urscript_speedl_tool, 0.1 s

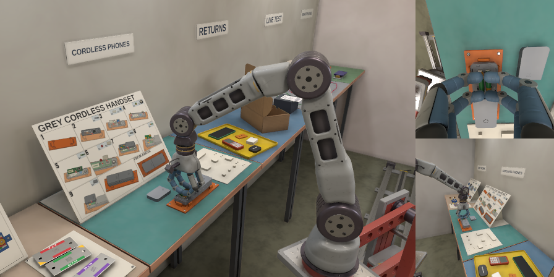R -60 629 964, 0 100 1, -83 0 55, 1, tips 18 -10 131, 18 7 130, -18 7 130, -18 -8 130. Base. Camera 1467, 1 41 91, 100 -2 0

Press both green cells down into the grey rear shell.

speedl(in_tool([0.000, 0.001, -0.044, 0.00, 0.00, 0.00]), a=5)
rq_move(205)
set_thumb([0.000, -0.018, 0.002])
set_index([0.000, 0.020, -0.005])
set_middle([0.000, 0.022, -0.001])
set_ring([0.000, -0.023, -0.002])
set_base([0.000, 0.000, 0.00])
